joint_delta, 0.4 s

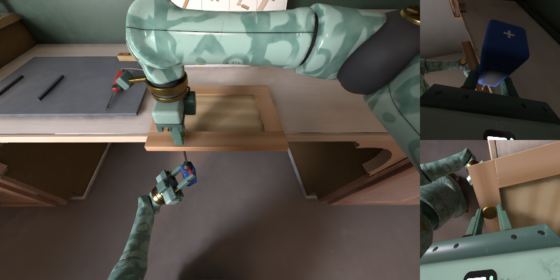R joints 123 0 -91 88 134 -109 32, 516 74 804, 0 1 -100, 100 0 0, 31. L joints 23 -10 13 65 152 -107 -90, 519 74 606, 42 -73 54, 87 50 1, 42. Torso joints 84. Base. Head 0 53. Camera 273 0 1101, 60 0 -80, 0 -100 0

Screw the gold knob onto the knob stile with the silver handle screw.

R493500498500494503498469 L503500500490503495496490 B500500500
